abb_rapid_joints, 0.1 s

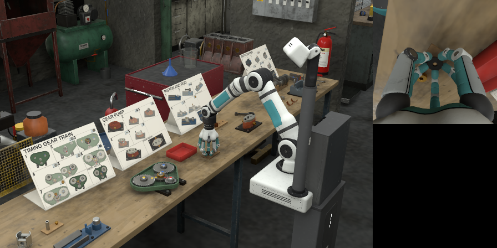R joints 8 32 102 0 46 11, 591 -71 27, -1 0 -100, 94 -33 -1, 31, tips 0 -23 146, 23 -7 145, 14 19 146, -13 19 145, -22 -7 146. Torso joints 627. Base. Camera -727 1859 1247, 55 -72 -41, -79 -61 0
MoveAbsJ [7.7,31.7,102.5,0.1,46.1,11.5], vmax, fine, tool0;
g_MoveTo 30.9;
Set_thumb [0.0,-23.3,145.8];
Set_index [22.8,-7.4,145.3];
Set_middle [13.8,19.4,145.6];
Set_ring [-13.5,18.9,145.4];
Set_little [-21.6,-7.3,145.8];
Set_torso [626.6];
Set_base [0.0,0.0,0.0];

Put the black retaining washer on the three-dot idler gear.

MoveAbsJ [7.4,28.1,103.8,0.1,46.6,10.4], vmax, fine, tool0;
g_MoveTo 16.1;
Set_thumb [0.0,-14.9,141.8];
Set_index [11.0,-3.5,139.9];
Set_middle [7.0,9.5,139.8];
Set_ring [-7.1,9.7,139.8];
Set_little [-10.0,-3.6,139.8];
